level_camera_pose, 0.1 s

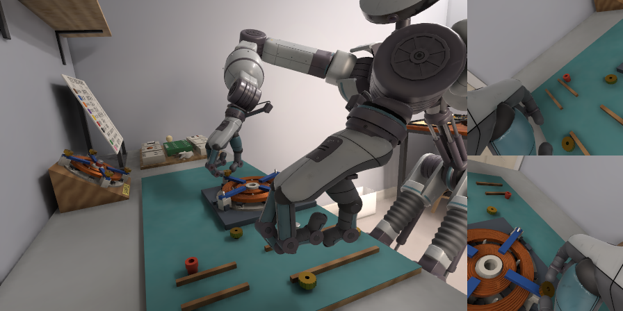R -44 245 746, 0 100 2, -77 2 -64, 13, tips 24 34 133, 26 81 135, 9 55 89. L 86 223 315, 0 100 0, 98 0 17, 19, tips 24 -31 133, 25 -86 135, 9 -54 93. Base. Camera 313, -2 25 97, 100 9 0
R489561437500600502423502436013t500500500i500500500m500500500 L522556329500600500598500517019t500500500i500500500m500500500 B500500500

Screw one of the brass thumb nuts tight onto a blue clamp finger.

R489561436500600501441501419013m500500503 L522556329500600500598499517019t500500501
